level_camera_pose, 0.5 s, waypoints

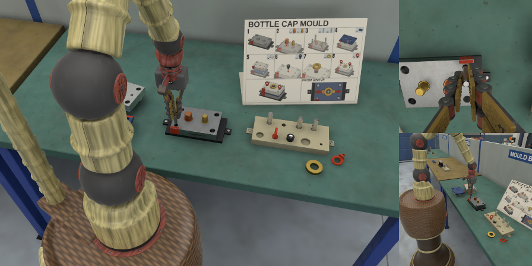R -95 848 848, 0 100 0, -98 0 22, 9. Base. Camera 1807, -1 75 67, 100 2 0
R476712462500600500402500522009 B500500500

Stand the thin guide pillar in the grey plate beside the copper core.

R476715462500600501402499522000
